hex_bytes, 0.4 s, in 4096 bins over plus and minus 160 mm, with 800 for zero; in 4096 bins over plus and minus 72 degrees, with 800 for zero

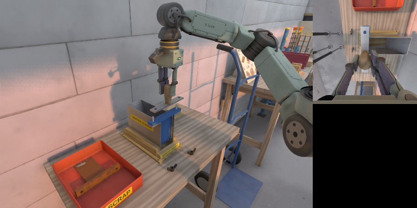R 43 247 607, 1 100 0, -71 0 71, 30. Base. Camera 527, 0 45 89, 100 0 0

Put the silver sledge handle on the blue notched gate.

85782D853800800800D53800800800
